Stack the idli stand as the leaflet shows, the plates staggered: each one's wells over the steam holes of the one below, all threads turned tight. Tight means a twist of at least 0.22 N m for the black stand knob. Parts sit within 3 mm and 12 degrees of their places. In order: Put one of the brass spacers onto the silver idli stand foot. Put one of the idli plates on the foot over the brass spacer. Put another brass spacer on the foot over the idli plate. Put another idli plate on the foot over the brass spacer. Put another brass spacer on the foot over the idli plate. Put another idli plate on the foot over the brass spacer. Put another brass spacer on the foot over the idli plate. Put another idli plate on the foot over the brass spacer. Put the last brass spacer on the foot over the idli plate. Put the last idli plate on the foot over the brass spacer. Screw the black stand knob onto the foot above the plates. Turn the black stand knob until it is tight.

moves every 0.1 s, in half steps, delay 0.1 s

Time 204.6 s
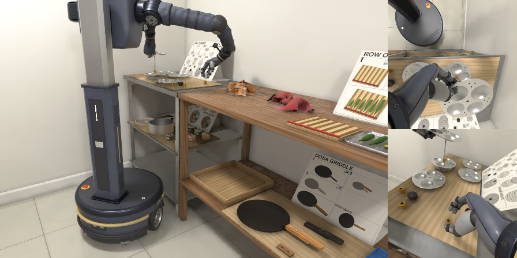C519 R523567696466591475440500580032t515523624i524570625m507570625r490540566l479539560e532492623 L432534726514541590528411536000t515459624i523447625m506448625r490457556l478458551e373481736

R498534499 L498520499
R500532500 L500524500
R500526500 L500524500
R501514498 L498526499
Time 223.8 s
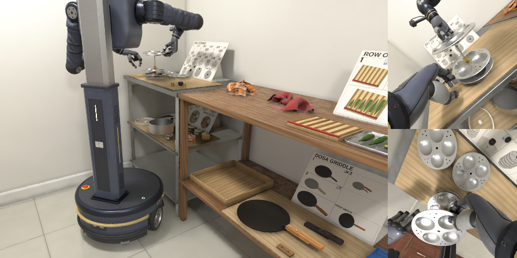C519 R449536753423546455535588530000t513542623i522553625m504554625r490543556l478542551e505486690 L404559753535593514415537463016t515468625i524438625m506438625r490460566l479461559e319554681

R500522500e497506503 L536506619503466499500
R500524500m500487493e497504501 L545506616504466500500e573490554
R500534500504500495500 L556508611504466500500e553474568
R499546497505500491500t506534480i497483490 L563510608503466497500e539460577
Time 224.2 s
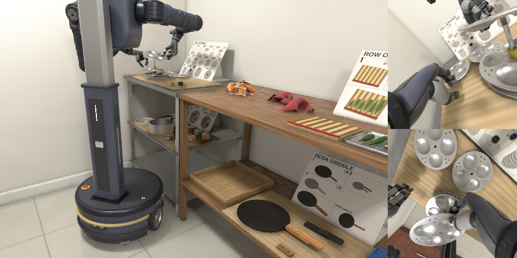C519 R449542753424547455536588531000t510543623i522551624m507556625r490543556l478542551e504488690 L413560780531592523427538443017t515469625i524438626m506437625r490460566l479461560e334553694

R497550497506500490500t509533481i497484491m499482491 L569512606503466497500e547454578
R496550499507500488500t513531483i498489494m499479489 L574512602505468498500e561448575
R498542499505500491500t516528485i499495498m498475487 L575512593504470500500e582448560
R500530500504500495500t518528485i499498499m496475486 L571510583504472500500e603450540
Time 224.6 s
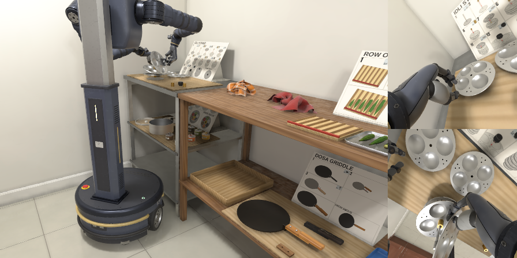C519 R448553753428555457543583535000t503549619i521540619m509559627r490543556l478542551e504491690 L428563803525592532444540428017t515469625i524438626m506437625r490460566l479461560e345542711

R500514500 L556508560504478500500
Rt520527485m496473484 L537506538504486500500
Rt521528485 L519504518
R496500500t522528484 L506502507e507490505
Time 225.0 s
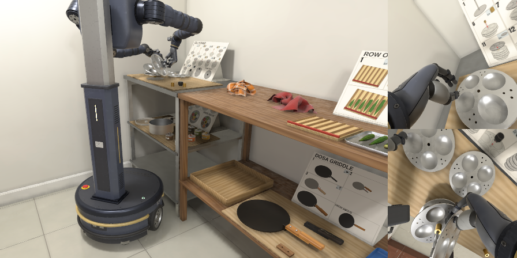C519 R449556752429556458544582536000t502549619i520542620m508559627r490543556l478542551e503492690 L438564815521591536455542421017t515469625i524438626m506437625r490460566l479461560e364533718

Rt523529484i500496499m497473483 L499500502500498500500e496496505
Rt524529484m497472483
Rt525529483m497472482
hold
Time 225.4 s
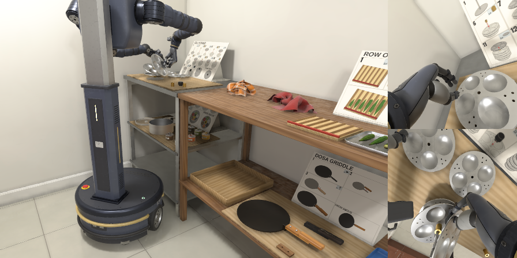C519 R449556752429556458544582536000t502549619i520542621m507559627r490543556l478542551e503492690 L439564816520591537455542421017t515469625i524438626m506437625r490460566l479461560e365531719

Rt527529482m497471481
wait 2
Rt527530482m497470480 L498502499
hold
L497500501
hold
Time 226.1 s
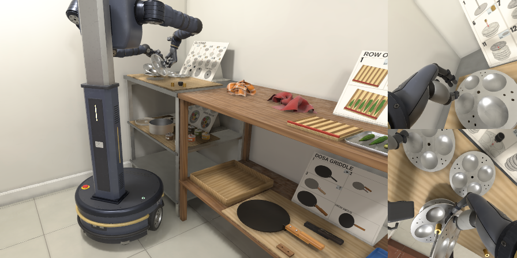C519 R449556752429556458544582536000t502549619i520542621m507559627r490543556l478542551e503492690 L438565816520591537455542421017t515469625i524438626m506437625r490460566l479461560e365532719

Ri500497498m497469479
R503500497
R515504489m497470480
R525508484i499498499m497472481
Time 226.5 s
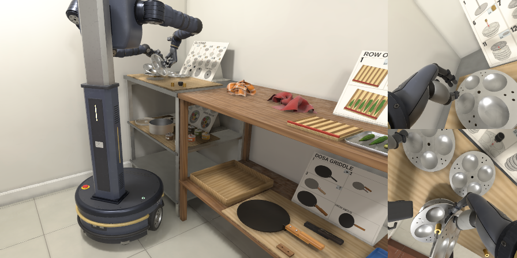C519 R449556752429556458544582536000t503549620i521542620m507559627r490543556l478542551e504492690 L438565816520591537455542421017t515469625i524438626m506437625r490460566l479461560e364532719

R532508483
R532508483i499496498m497469478
R532510483
R531514482
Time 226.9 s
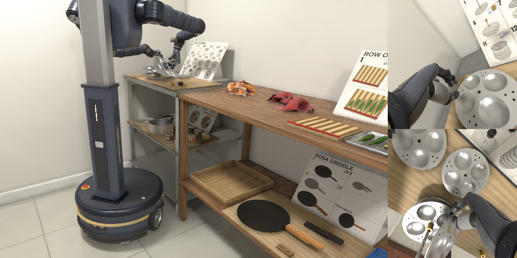C519 R456558749429556458544582536000t504548620i521544621m507560627r490543556l478542551e508493685 L438565816520591537455542421017t515469625i524438626m506437625r490460566l479461560e364532719

R528514483m497470480
R528516483
R526516482
R520512486
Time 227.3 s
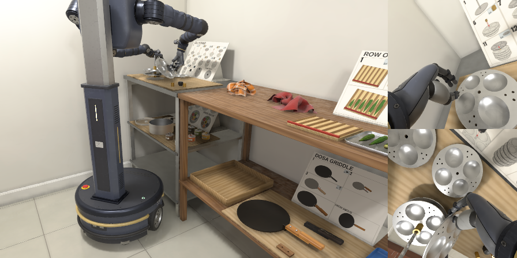C519 R463562744429556458544582536000t504548620i522543621m507560627r490543556l478542551e513495680 L438565816520591537455542421017t515469625i524438626m506437625r490460566l479461560e364532719

hold
hold
hold
R500498500
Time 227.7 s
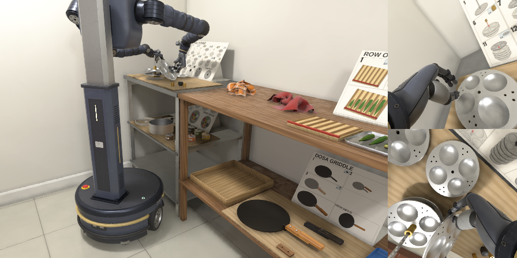C519 R465563743429556458544582536000t504548620i522543621m507560627r490543556l478542551e513495679 L438565816520591537455542421017t515469625i524438626m506437625r490460566l479461560e364532719

R503498497
R514500486
R526500471e522488476
R531500463t525531481m497469479e527486468
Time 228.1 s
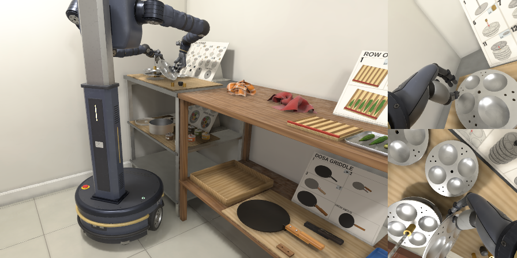C519 R466563742429557458544582536000t504548620i522543621m507560627r490543556l478542551e514495678 L438565816520591536455542421017t515469625i524438626m506437625r490460566l479461560e364532719

R535500460e528494460
R536502456
R538500457
R537500459
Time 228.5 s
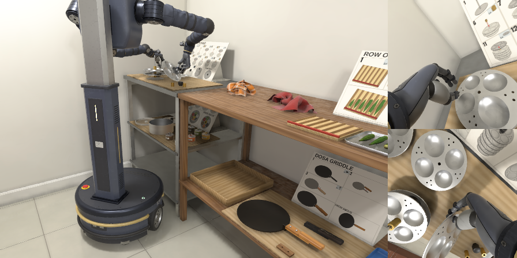C519 R473564733429557458544582536000t504548620i522543621m507560627r490543556l478542551e521493669 L438565816520591537455542421017t515469625i524438626m506437625r490460566l479461560e364531719

R535502460
R529506468
R525510480
R518514492
